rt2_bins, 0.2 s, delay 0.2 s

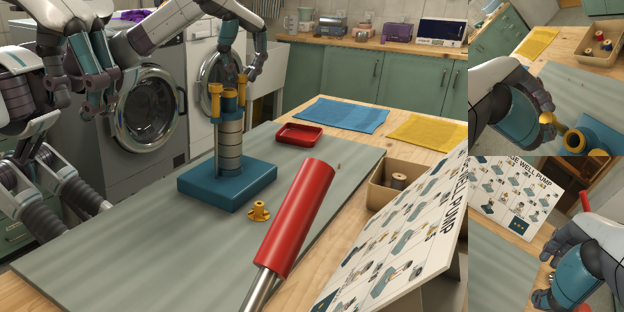R 626 -511 1219, 1 0 -100, 97 -24 1, 48, tips 22 23 153, 34 93 155, 9 92 154. L 710 -114 1175, -1 -1 -100, -70 -71 1, 17, tips 22 -40 153, 34 -77 154, 8 -77 154. Camera 988 -890 1374, -32 84 -44, 93 36 1

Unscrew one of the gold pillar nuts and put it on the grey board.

0 128 128 128 128 128 128 152 128 128 128 128 128 128 128 128 128 128 128 128 128 128 128 251 128 128 128 128 128 128 128 128 128
